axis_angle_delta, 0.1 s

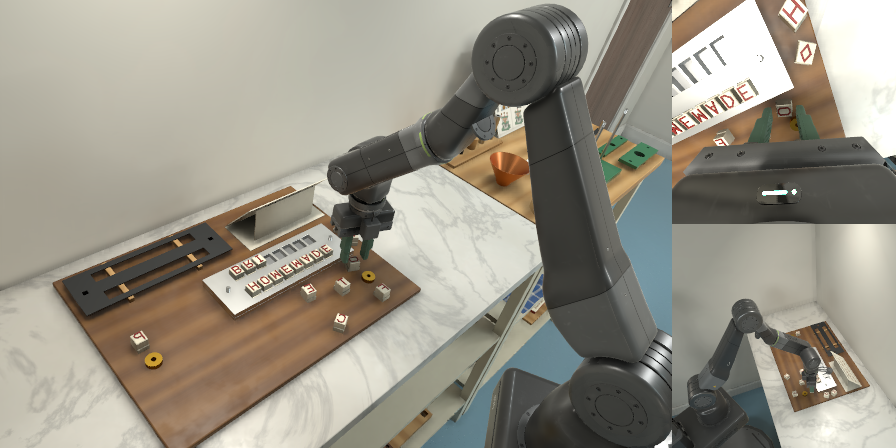R 495 -261 871, 0 1 -100, -74 -67 0, 34. Base. Camera 353 530 1588, 18 -76 -63, -93 -34 14

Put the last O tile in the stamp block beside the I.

position: 0.0 0.0 -1.3; rotation: -0.89 -0.46 0.00 0.4; gripper: 0.0
base: 0.0 0.0 0.0
